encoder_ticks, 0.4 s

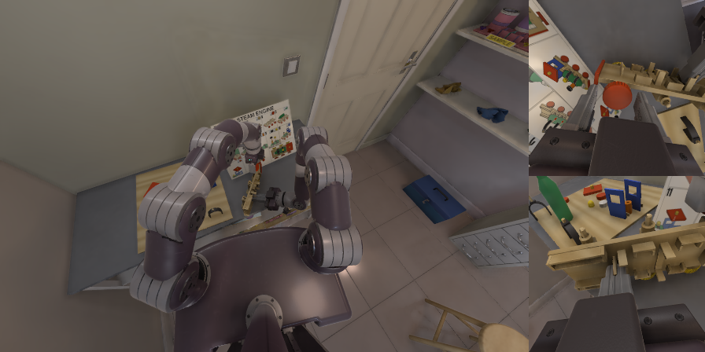R joints 8 65 30 112 -63 -75 -26, 359 -39 65, 40 81 -42, 89 -45 0, 4. L joints -30 45 32 54 1 49 -86, 498 -62 134, 0 -1 -100, -90 43 0, 57. Torso joints 795. Base. Camera 11 -15 836, 51 -10 -85, -19 -98 0
2143,2787,2389,3317,1332,1189,1754,4,1711,2565,2412,2660,2056,2601,1067,57,795,0,0,2048

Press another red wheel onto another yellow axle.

2143,2788,2390,3316,1333,1187,1752,0,1747,2511,2434,2706,2056,2587,1082,57,796,0,0,2048
